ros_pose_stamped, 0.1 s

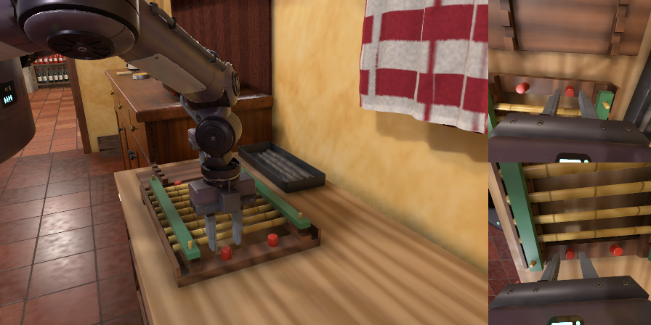R 480 -157 58, 0 0 -100, 98 18 0, 37. L 515 211 56, 0 1 -100, 98 18 0, 36. Base. Camera 385 -742 430, 21 91 -35, 97 -24 -3
right_pose: {position: {x: 0.4803, y: -0.1566, z: 0.0583}, orientation: {x: -0.641, y: -0.768, z: 0.002, w: 0.000}}
right_gripper: {position: 0.0370}
left_pose: {position: {x: 0.5154, y: 0.2114, z: 0.0564}, orientation: {x: -0.642, y: -0.767, z: -0.005, w: 0.004}}
left_gripper: {position: 0.0358}
base: {forward: 0.0000, left: 0.0000, turn_left: 0.000}

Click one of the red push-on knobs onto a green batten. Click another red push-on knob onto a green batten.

right_pose: {position: {x: 0.4811, y: -0.1559, z: 0.0416}, orientation: {x: -0.641, y: -0.768, z: -0.002, w: 0.001}}
right_gripper: {position: 0.0000}
left_pose: {position: {x: 0.5161, y: 0.2124, z: 0.0402}, orientation: {x: -0.642, y: -0.767, z: -0.004, w: 0.002}}
left_gripper: {position: 0.0000}
